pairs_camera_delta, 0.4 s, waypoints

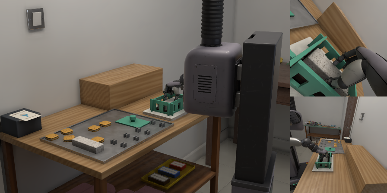R 113 12 1837, -19 88 44, -76 -42 50, 23, tips 12 10 104, 18 54 105, 5 37 60, -8 33 53. Base. Camera 1421, -1 -95 -30

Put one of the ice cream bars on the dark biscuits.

position x=-14 y=-6 z=+10 rotation rx=+3.7 ry=-1.3 rz=+4.1 grip=-1 thumb thumb_x=+0 thumb_y=+0 thumb_z=+0 index index_x=+0 index_y=+0 index_z=+0 middle middle_x=+0 middle_y=+0 middle_z=+0 ring ring_x=+0 ring_y=+0 ring_z=+0 | base forward=+0 left=+0 turn_left=+0.0
